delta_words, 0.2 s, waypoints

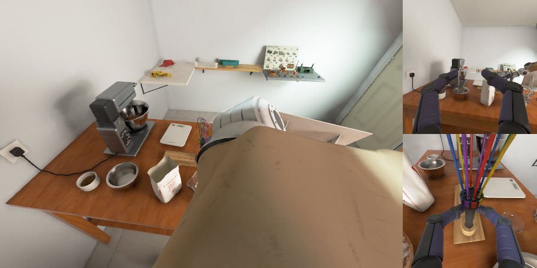R 10 577 549, -85 47 24, 26 -1 96, 14, tips 0 -15 146, 0 16 145. L -324 396 -51, -2 -29 96, 100 -9 -1, 44, tips 0 31 146, 0 -30 146. Base. Head -72 42. Camera 721, 0 67 74, 100 0 0

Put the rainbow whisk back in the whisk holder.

R right 1 down 1 near 1 tipleft 1 close 14t500528485i500457471 L right 0 tipnear 1 close 1t500500500i500500500 B500500501 E502500
